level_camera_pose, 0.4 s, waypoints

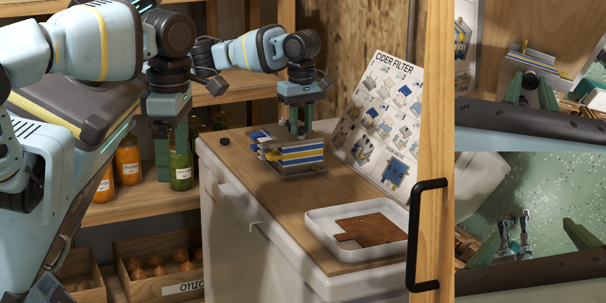R -100 446 1143, 0 100 0, -17 0 -99, 110. L 165 615 1774, 0 100 0, -92 0 -40, 28. Base. Camera 748, -1 35 94, 100 3 0
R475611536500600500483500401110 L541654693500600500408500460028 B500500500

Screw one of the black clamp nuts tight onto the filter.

L541654694499600500414499552000
